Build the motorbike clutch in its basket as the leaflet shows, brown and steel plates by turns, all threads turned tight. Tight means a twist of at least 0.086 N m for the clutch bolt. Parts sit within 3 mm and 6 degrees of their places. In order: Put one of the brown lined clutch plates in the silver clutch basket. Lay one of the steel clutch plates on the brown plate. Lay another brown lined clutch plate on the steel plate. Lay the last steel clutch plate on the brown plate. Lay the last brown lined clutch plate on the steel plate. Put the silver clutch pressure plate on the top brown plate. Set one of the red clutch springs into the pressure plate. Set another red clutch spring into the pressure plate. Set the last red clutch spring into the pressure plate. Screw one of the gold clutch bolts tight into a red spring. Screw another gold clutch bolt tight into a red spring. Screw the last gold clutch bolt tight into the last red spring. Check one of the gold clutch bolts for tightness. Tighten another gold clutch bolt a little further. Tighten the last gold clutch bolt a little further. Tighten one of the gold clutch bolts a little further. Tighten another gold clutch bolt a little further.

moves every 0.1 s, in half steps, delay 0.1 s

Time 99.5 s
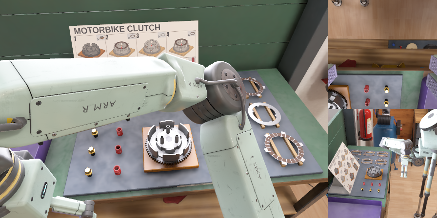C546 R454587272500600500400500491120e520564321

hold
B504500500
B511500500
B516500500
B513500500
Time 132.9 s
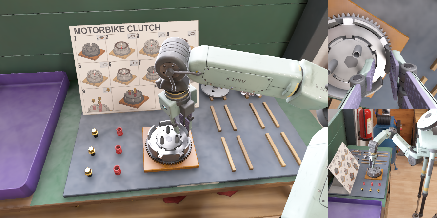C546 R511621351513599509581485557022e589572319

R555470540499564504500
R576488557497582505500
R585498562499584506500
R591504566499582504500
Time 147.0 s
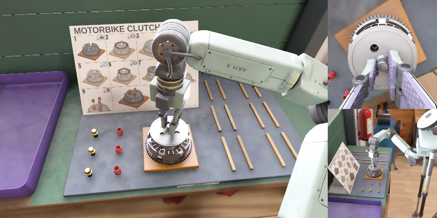C546 R502612344500600500591500458016e587572321

R500506500
R500514500
R500528500
R500534500
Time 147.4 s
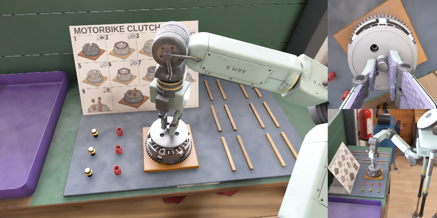C546 R502614344500600500591500458016e587573321

R500534500
R500526500
R500516500
hold
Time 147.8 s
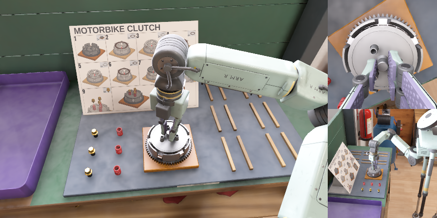C546 R502621344500600500591500458016e588576322

hold
R500500500498500500510
R500500500498500500504
hold
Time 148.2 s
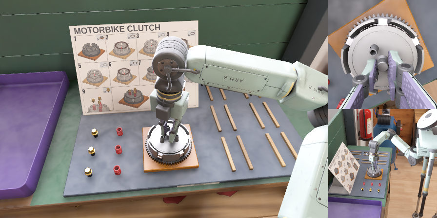C546 R502621344500600499591499458017e588576322

hold
R500498498
R500480500
R492460498
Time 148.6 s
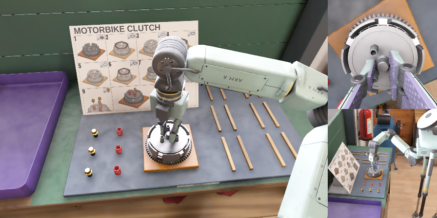C546 R502621344500600499591499458020e588576322

R462454494
R430464492
R406488493502500500500e418482530
R398508491e411498537
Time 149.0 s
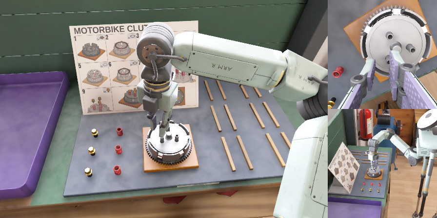C546 R492613343500600499591499458020e581571324

R396522491e406526548
R400526490e410530543
R412538490
R430546494
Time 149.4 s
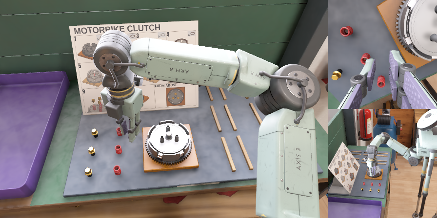C546 R472617341500600500591499458020e562574332

R458548497
R478544498
R494528499
R498510500
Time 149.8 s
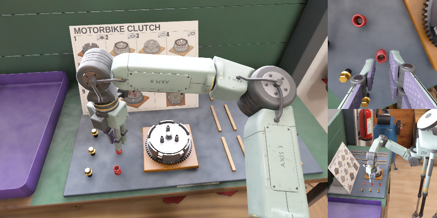C546 R463627340500600500591500458020e553577335

hold
hold
R500514502500500500504
R499528504
R499530504
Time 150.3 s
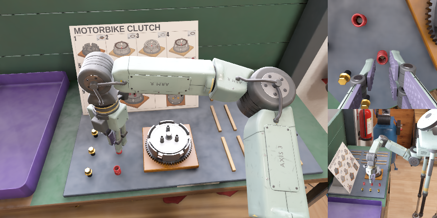C546 R463629340500600500591500458023e553578335

R500522502
hold
hold
R500500500
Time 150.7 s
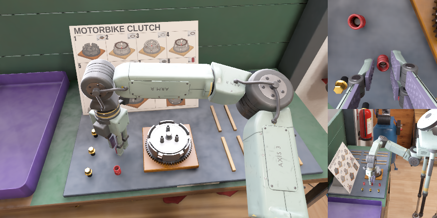C546 R463633341500600500591500458024e553580336

hold
R500500500500500500488
hold
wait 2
R500498500
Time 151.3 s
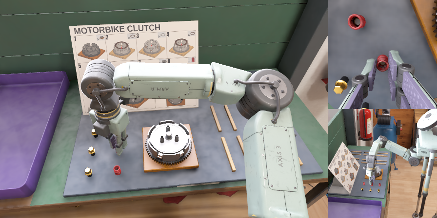C546 R463633341500600500591500458018e553580336

R500482500
R502460498
R515436499
R531422500
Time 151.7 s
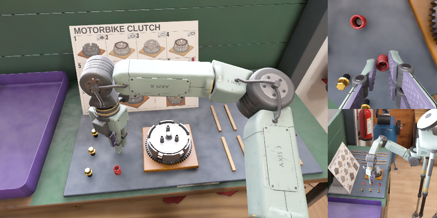C546 R464629341500600500591500458017e553578336

R555424501e544476483
R576438499
R590452500
R594462499
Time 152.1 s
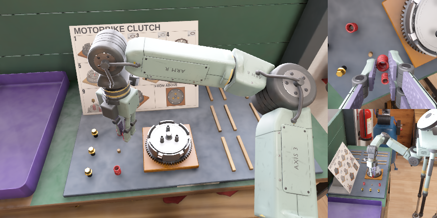C546 R474614341499600500591501458017e562573332

R592472499
R586486499
R561508500
R536524501e534524495
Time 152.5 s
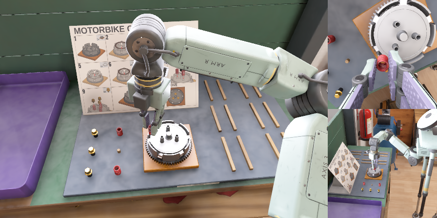C546 R492608341499600500591501458017e578572326

R514522501
hold
hold
hold
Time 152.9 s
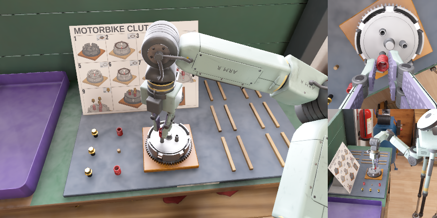C546 R497612341500600500591500458017e582575325

R498506500
R498514500
R500522500
R500526500
